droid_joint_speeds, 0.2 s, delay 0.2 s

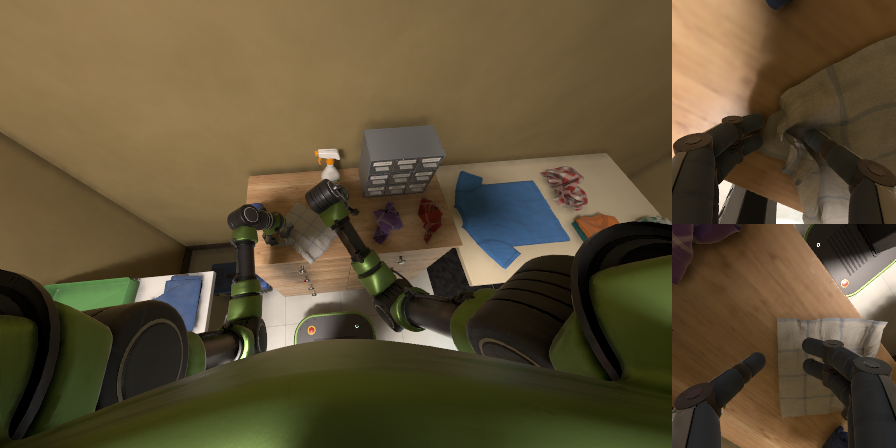R joints -32 9 105 -37 -95 -121, 498 -39 283, 0 0 -100, -80 60 0, 36, tips 0 -27 145, 12 26 146, -12 26 146. L joints 5 -2 100 37 -82 113, 481 191 180, 0 0 -100, 47 -88 0, 41, tips 0 30 145, 12 -28 147, -12 -28 147. Torso joints 728. Base. Camera 96 -4 1015, 45 -4 -89, -8 -100 0

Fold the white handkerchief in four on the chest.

[0.00, 0.00, 0.00, 0.00, 0.00, 0.00, 0.71, 0.000, 0.000, 0.000, 0.000, 0.000, 0.000, 0.000, 0.000, 0.000, -0.03, 0.01, 0.26, -0.06, -0.12, 0.29, 0.68, 0.000, 0.000, 0.000, 0.000, 0.000, 0.000, 0.000, 0.000, 0.000, 0.000, 0.000, 0.000, 0.00]
